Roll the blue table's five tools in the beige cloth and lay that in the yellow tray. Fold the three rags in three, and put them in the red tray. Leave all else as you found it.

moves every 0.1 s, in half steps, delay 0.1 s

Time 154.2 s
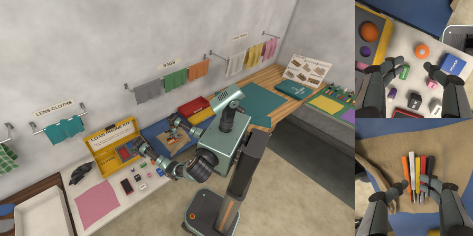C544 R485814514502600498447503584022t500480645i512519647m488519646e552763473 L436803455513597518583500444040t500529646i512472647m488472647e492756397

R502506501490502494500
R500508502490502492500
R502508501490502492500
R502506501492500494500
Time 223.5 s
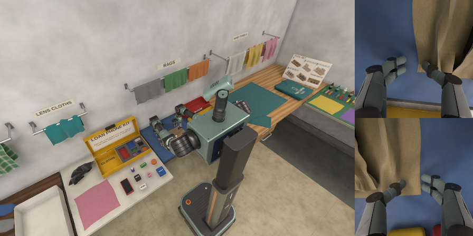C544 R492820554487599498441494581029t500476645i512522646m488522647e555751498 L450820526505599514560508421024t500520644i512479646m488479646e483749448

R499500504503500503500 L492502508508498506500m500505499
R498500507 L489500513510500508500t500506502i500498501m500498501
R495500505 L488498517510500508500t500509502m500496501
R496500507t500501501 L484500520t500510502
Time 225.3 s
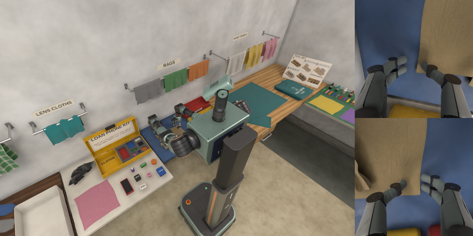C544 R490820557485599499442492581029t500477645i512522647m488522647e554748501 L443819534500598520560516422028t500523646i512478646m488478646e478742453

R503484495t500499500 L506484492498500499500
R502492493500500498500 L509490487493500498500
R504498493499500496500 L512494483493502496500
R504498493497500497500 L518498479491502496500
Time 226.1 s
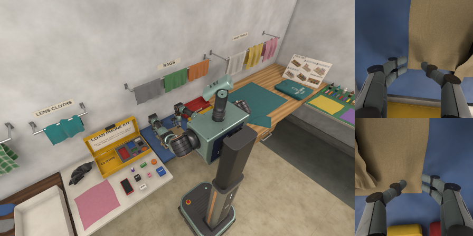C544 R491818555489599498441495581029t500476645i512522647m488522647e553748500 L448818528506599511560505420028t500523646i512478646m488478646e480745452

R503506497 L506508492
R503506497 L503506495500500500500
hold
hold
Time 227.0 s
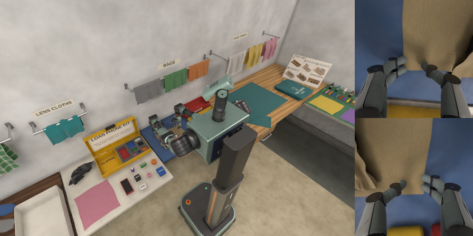C544 R491820555489599498441495581029t500476645i512522647m488522647e553748500 L448820527506599510560504420028t500523646i512478646m488478646e480744452

R500506498 L501506498
R501508498 L501508498
R502508500
Rt500500501 L501506498t500501500
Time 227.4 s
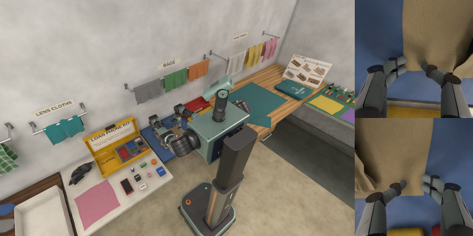C544 R491821555489599498441495581029t500476645i512522647m488522647e553748501 L448820527506599510560504420028t500523645i512478646m488478646e479743453

hold
hold
R501510498t500501501 L501506498
R501510498500500500500
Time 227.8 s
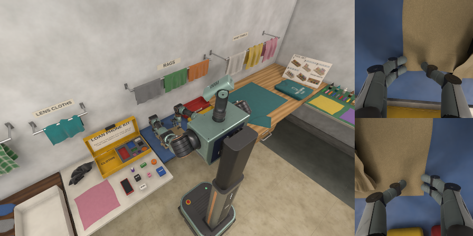C544 R491821555489599497441496581029t500476645i512522647m488522646e553747501 L448820527506599510560504420028t500523645i512478646m488478646e479743453

Rm500501500
hold
R502508500500500498500 L502506500498500500500
R502508500497498495500 L502508500494500499500t500502501
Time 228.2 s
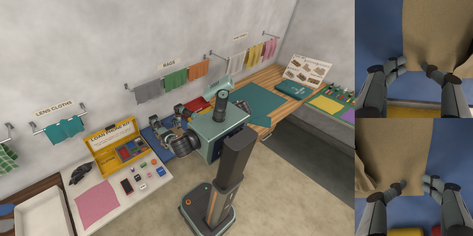C544 R491821555490599497441497581029t500477646i512522647m488523646e552746502 L448820527506599509560504420028t500523645i512478646m488478646e479742453

R500508500497498495500 L502508500491502498500
hold
R503506497m500501501
hold
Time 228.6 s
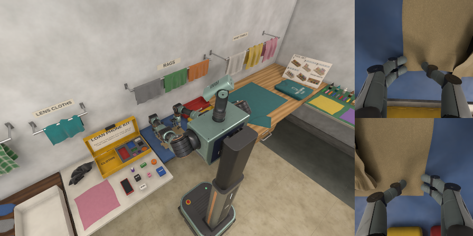C544 R491821555492600495441499580029t500476646i512522647m488522646e551744504 L448821528507600505559500419029t500524645i512478646m488479646e477737456

Rm500502502 Lm500498501
Rt500501499
Lt500500501m500498502
Lm500497502
hold
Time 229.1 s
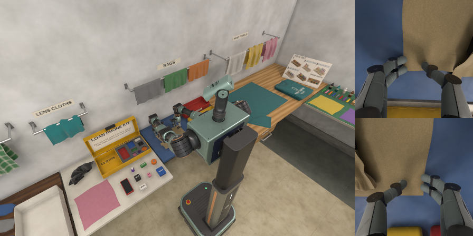C544 R491821555492600496440499580028t500477645i512522647m488521646e551744503 L448820528507600505559500420028t500524646i512478646m488479646e477737456

Rt500499500
R503508497500500500500m500503501 L503508495500500500500m500496501
R503508497500500502500
Rm500504502
Rm500505502
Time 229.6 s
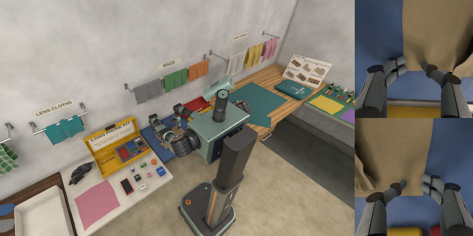C544 R491821555491600497441497580028t500477645i512522647m488521646e552745502 L448820528506600505559501420028t500524646i512478646m488478646e477737456

Lm500496501
hold
Rm500506502 Lt500500499
hold
R503508495t500504500i500495500m500497501 Lt500494500i500505500m500503501
R503508495500500500500m500496500 Lt500496500m500504500
R503510495t500504500i500495500 Lt500496500
Rt500504500i500495500m500496500 Lt500495500i500505500m500504500
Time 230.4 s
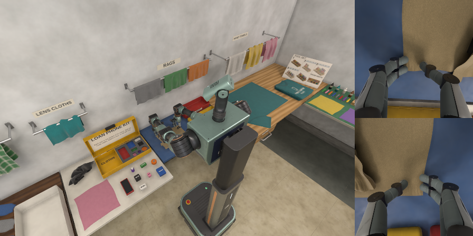C544 R491821555491600497441496580022t500480645i512518647m488519646e552746502 L448820528506600506559501420021t500520645i512482646m488481646e477737456

Ri500495500m500496500 Li500505500m500504500
R503508497500500500500t500504500i500495500 L503510495t500496500i500505500
Rt500504501i500495500m500496501 Lt500496500i500505500m500504501
Rt500504500i500495500 Lt500496500i500505500
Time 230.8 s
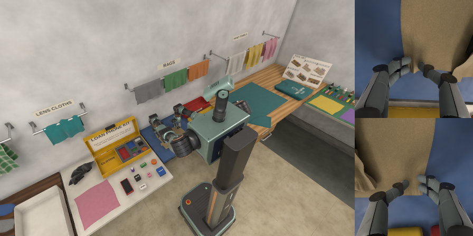C544 R491821555491600497441496580014t500483646i512512647m488515646e552746502 L448820528506600506559501420011t500515645i512488647m488486646e477737456

Rt500505500i500495500m500496500 Lt500496500i500505500m500503501
Rt500505500i500495500m500495500 Lt500496500i500505500m500504500
Rt500505500i500495500 Lt500496500i500505500m500504500
Rt500505500i500495500m500496500 Lt500496501i500505500m500504501
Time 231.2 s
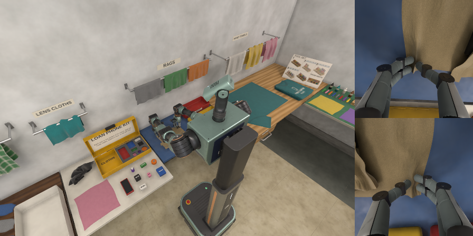C544 R491821555490600498441496580003t500488645i512506647m488510646e552746502 L448821528506600506559501420001t500511645i512494647m488490646e477737456

Rt500505500i500495500m500496500 Lt500496501i500505500m500503501
R503510497t500505500i500494500m500496501 Lt500501501i500506500m500503501
Rt500505500m500496501 L503510495m500505500
Rt500501499m500495500 L503510495m500505500
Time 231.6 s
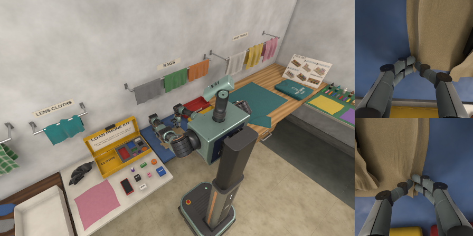C544 R491820555490600498441496580000t500490647i512503648m488508647e552746502 L448820528506600506559501420000t500511646i512496648m488494647e477737456

Rt500506498i500494498m500497499 Lm500505500
Rt500512495i500490495m500492497 L504508493t500500499m500505500
Rt500518492i500486493m500489495 Lt500495498i500506497m500502499
Rt500519491i500485492m500488494 Lt500488495i500510495m500506497
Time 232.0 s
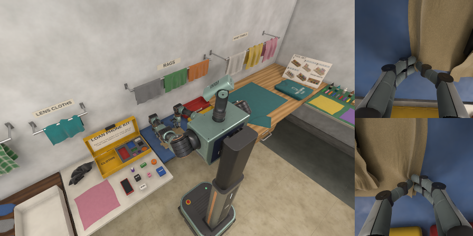C544 R491820555490600498441496580000t500490646i512502648m488506646e552746502 L448820528506600506559501420000t500512646i512497648m488497647e477737456

Lt500482492i500514492m500510494
Lt500482491i500515492m500511494
L503508495t500483492
hold
R503508497 L501504496
R505504497498500500500 L501500496
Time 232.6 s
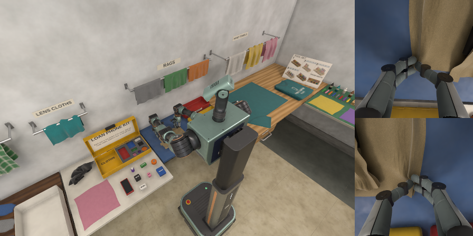C544 R491821555490600498441496580000t500491646i512502648m488506646e552746502 L448820528507600506559501420000t500510645i512497647m488498645e477738456

R505496497496500501500 L502494493501500498500
R507488496496500501500 L504486493501500496500
R509478496496500501500 L504476491503500495500
R509472494495500503500 L505468488503500495500
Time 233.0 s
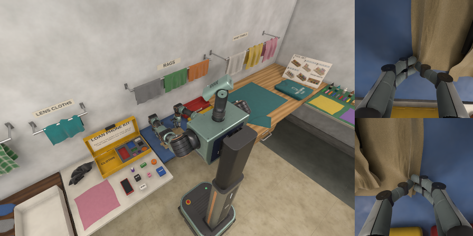C544 R491819555490599495441498580000t500491646i512502648m488506646e553748501 L448819527509599506559500420000t500510645i512497647m488498645e478742453

R510470491495500503500 L509468486503500495500
R510470489495500503500 L509468486503500495500
R511474487497500503500 L512472483503500495500
R511476485495500503500 L512474481503500495500
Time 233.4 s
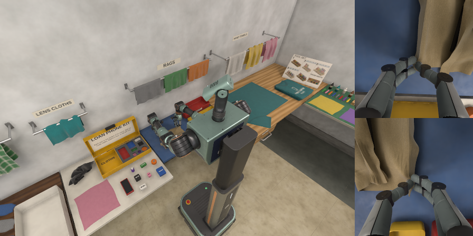C544 R493813553488599492441499581000t500491646i512502648m488506646e555750499 L450813525512599508560499420000t500510645i512497647m488498645e481747449

R513476485495498503500 L514474480503500495500
R515476484497498503500 L514476480503500495500
R514478482495500503500 L515478478503500495500
R514480482493500504500 L515478478501500494500
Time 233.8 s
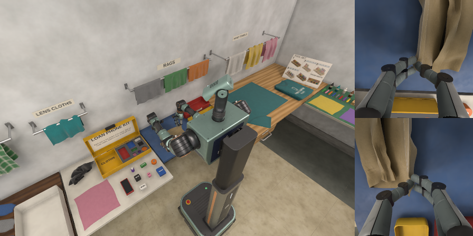C544 R495809550485598488440500580000t500492646i512502648m488506646e558753497 L453808521516598511560499420000t500510645i512497647m488498645e484752445

R515480484492498502500 L515480478500502492500
R514482482494498501500 L515482478500502492500
R516486480494500501500 L517484477501500494500
R517488477492500502500 L517484475499500494500
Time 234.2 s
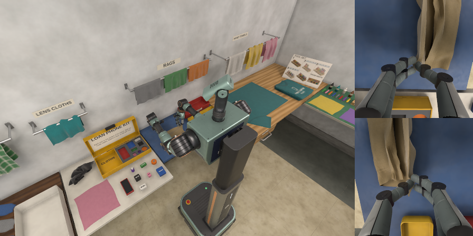C544 R498805546484597484440503580000t500492646i512502648m488506646e560755495 L456804517521597511559497419000t500510645i512497647m488498645e486755442

R520488479492498502500 L518486473500502492500
R518490479492498502500 L518490473500502492500
R517490477492498502500 L518492473500502492500
R517492477492498502500 L519492475500502492500
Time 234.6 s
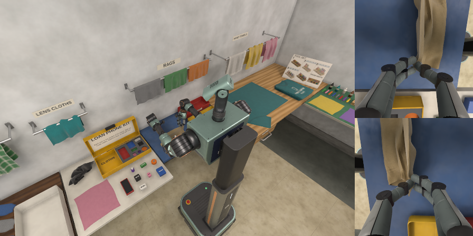C544 R502803541482596477439507579000t500492646i512502647m488506646e562758493 L460801511527596511558493419000t500510645i512497647m488498645e488758438

R517494477493498504500 L517494475500502492500
R514496482494500501500 L515496478501500494500
R513498485494500501500 L512498483499500494500
R508498490 L509498487
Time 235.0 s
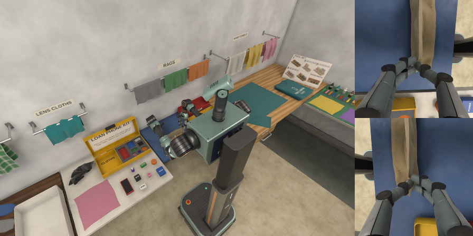C544 R504802538481595474438509578000t500492646i512502647m488506646e565760492 L463801507531594511557491418000t500510645i512497647m488498645e489760435

R507498494 L504498493
R503498497
hold
hold
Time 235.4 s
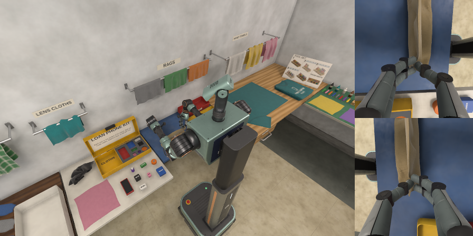C544 R505802537481594472438510578000t500492646i512502647m488506646e565760491 L464801506532594510557490418000t500510645i512497647m488498645e489760435

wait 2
R501496498 L501496498
R501494498 L501494498502500500500
R501492498500500502500 L501492498
R500490500 L500490498502500501500
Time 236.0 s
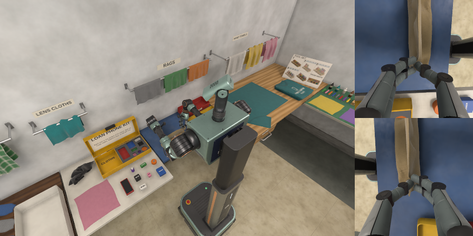C544 R505801537480594473438509578000t500492646i512502647m488506646e565760491 L464800506532594511557490418000t500510645i512497647m488498645e489761434

R502488500501500504500 L500488500504500501500
R502486500503502503500 L500486500504498501500
R502486500503502503500 L500486498504498501500
R500486498503502503500 L501484498
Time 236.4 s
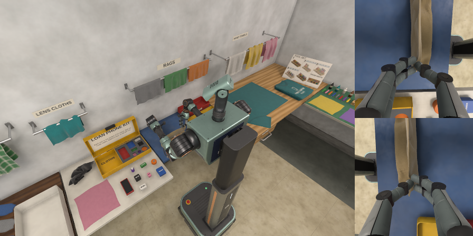C544 R505799537477594474439507579000t500492646i512502647m488506646e566761490 L464797506531594514558493418000t500510645i512497647m488498645e489761434

R502486500 L500484498502500501500
R502486500503502503500 L500484500504500501500
R502486500 L501488498504498501500
R501490498 L501490498
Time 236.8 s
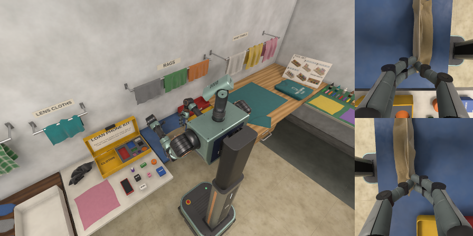C544 R505797537475594476439504579000t500492646i512502647m488506646e566761490 L463795506531594517558496419000t500510645i512497647m488498645e490761433

R501492498500500502500 L500492498
R500494500 L500492500502500501500
R502496500
hold
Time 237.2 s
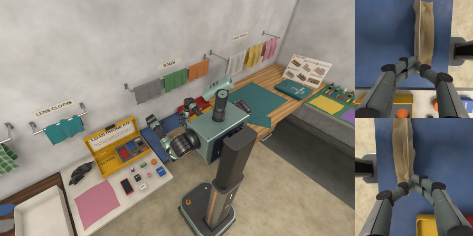C544 R505796537475594476439504579000t500492646i512502647m488506646e567761490 L463794506530594518558497419000t500510645i512497647m488498645e490761433

hold
hold
R501496498 L501496498
R501494498500500502500 L501494496502500500500
R503492495501502504500 L503492495
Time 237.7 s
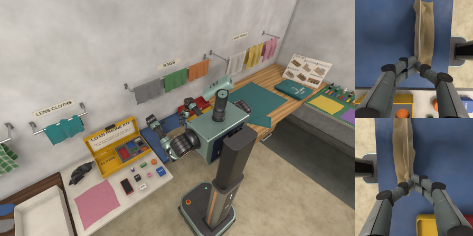C544 R505795537474594476439503579000t500492646i512502647m488506646e567761490 L463793506530594518558497419000t500510645i512497647m488498645e490762433

R505492495501502504500 L504492493504498499500
R507490494501502506500 L504490493506498499500
R507488494501502506500 L504488491506498499500
R506486492501502506500 L506488490506498499500
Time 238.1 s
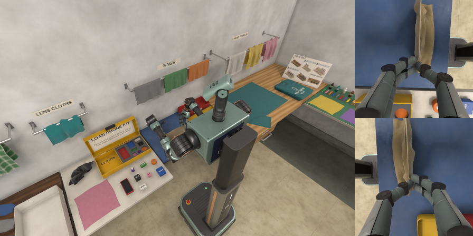C544 R506794536470593478441500580000t500492646i512502647m488506646e569763488 L464792505531593522559499420000t500510645i512497647m488498645e490763431

R506486492501502506500 L504488491506498499500
R506488492501502506500 L504490493
R505490495501500506500 L504490493504500499500
R503494497501500504500 L503492495504500499500
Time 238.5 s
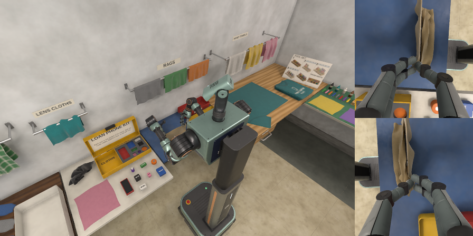C544 R507791535466592479441497581000t500492646i512502647m488506646e571764487 L465790504531592525560502420000t500510645i512497647m488498645e491764429

R503494497 L501494496
L501496498502498500500
hold
hold
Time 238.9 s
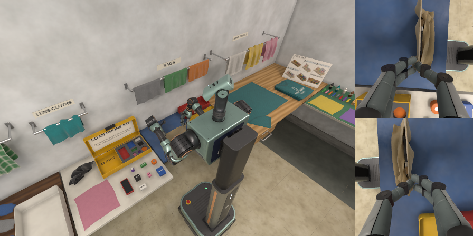C544 R507791535466592479442497581000t500492646i512502647m488506646e571764486 L465789504531591527561503421000t500510645i512497647m488498645e491764428

hold
hold
R500498500
R499498502 L499498502 B499500500
R497498505 L497498505 B497500500
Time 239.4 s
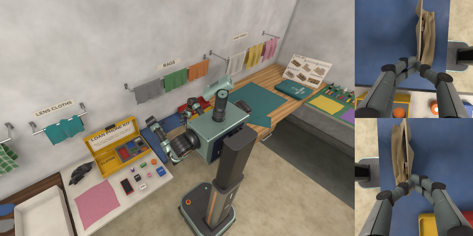C544 R507791535466592479442497581000t500492646i512502647m488506646e571764487 L465789504531591527561503421000t500510645i512497647m488498645e491764428

R496498507 L494498508 B494500500
R494498510 L492498510 B492500500
R491496513 L491496513 B490500500
R488496517 L487498515 B488500500
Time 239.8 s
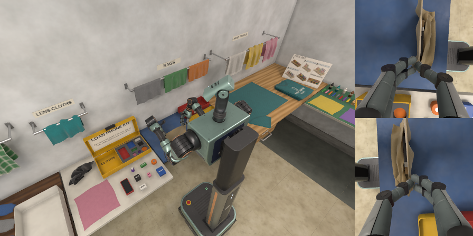C544 R507791535466592479442497581000t500492646i512502647m488506646e571763487 L465789504531591527561503421000t500510645i512497647m488498645e491763427

R486498520 L484498520 B486500500
R485498522 L484498520 B486500500
R483498525 L483496523 B485500500
R483498525 L481498525 B484500500
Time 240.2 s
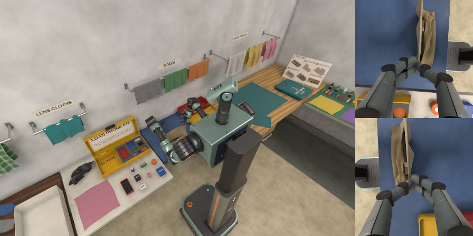C544 R506791535466592479441497581000t500492646i512502647m488506646e573760487 L465789504531591527561503421000t500510645i512497647m488498645e491760426

R483498525 L481498525 B484500500
R481496525 L483498523 B484500500
R481498525 L481498523 B483500500
R483498523 L483498523 B484500500
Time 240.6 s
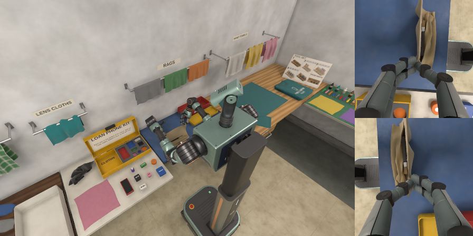C544 R506791535466592479441497581000t500492646i512502647m488506646e574756486 L465790504531591527561502421000t500510645i512497647m488498645e491757425

R484496520 L485496522 B485500500
R486496520 L486496520 B487500500
R488498517 L486498518 B488500500
R490498517 L487498515 B490500500
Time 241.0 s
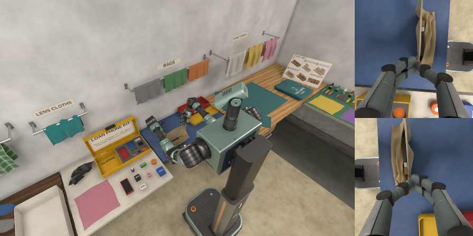C544 R507791535466592479442497581000t500492646i512502647m488506646e575753486 L465789504531591527561503421000t500510645i512497647m488498645e490753424

R491498513 L490498511 B491500500
R494498510 L494496508 B493500500
R497498505 L497498505 B496500500
hold
